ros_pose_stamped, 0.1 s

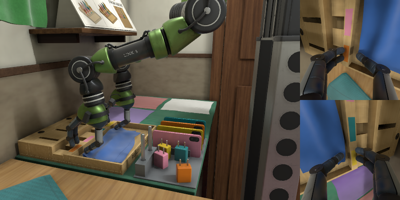R 490 68 45, 44 -8 -90, 88 -17 44, 28, tips 0 -24 145, 12 21 146, -12 21 146. L 526 264 45, 44 -8 -90, -88 16 -44, 28, tips 0 23 146, 12 -21 147, -12 -21 147. Base. Camera 224 878 350, 14 -96 -25, -99 -14 -1
right_pose: {position: {x: 0.4897, y: 0.0681, z: 0.0448}, orientation: {x: 0.750, y: 0.622, z: 0.145, w: 0.175}}
right_gripper: {position: 0.0277}
right_thumb: {thumb_x: 0.0000, thumb_y: -0.0238, thumb_z: 0.1453}
right_index: {index_x: 0.0115, index_y: 0.0210, index_z: 0.1463}
right_middle: {middle_x: -0.0115, middle_y: 0.0210, middle_z: 0.1462}
left_pose: {position: {x: 0.5264, y: 0.2638, z: 0.0445}, orientation: {x: -0.624, y: 0.747, z: -0.176, w: 0.145}}
left_gripper: {position: 0.0275}
left_thumb: {thumb_x: 0.0000, thumb_y: 0.0235, thumb_z: 0.1455}
left_index: {index_x: 0.0115, index_y: -0.0210, index_z: 0.1467}
left_middle: {middle_x: -0.0115, middle_y: -0.0213, middle_z: 0.1468}
base: {forward: 0.0000, left: 0.0000, turn_left: 0.000}

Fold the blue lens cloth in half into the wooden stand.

right_pose: {position: {x: 0.4910, y: 0.0685, z: 0.0603}, orientation: {x: 0.744, y: 0.617, z: 0.165, w: 0.197}}
right_gripper: {position: 0.0305}
right_thumb: {thumb_x: 0.0000, thumb_y: -0.0248, thumb_z: 0.1453}
right_index: {index_x: 0.0115, index_y: 0.0230, index_z: 0.1463}
right_middle: {middle_x: -0.0115, middle_y: 0.0230, middle_z: 0.1462}
left_pose: {position: {x: 0.5275, y: 0.2640, z: 0.0598}, orientation: {x: -0.619, y: 0.742, z: -0.198, w: 0.165}}
left_gripper: {position: 0.0302}
left_thumb: {thumb_x: 0.0000, thumb_y: 0.0237, thumb_z: 0.1459}
left_index: {index_x: 0.0115, index_y: -0.0228, index_z: 0.1467}
left_middle: {middle_x: -0.0115, middle_y: -0.0224, middle_z: 0.1468}
base: {forward: 0.0001, left: 0.0000, turn_left: 0.000}
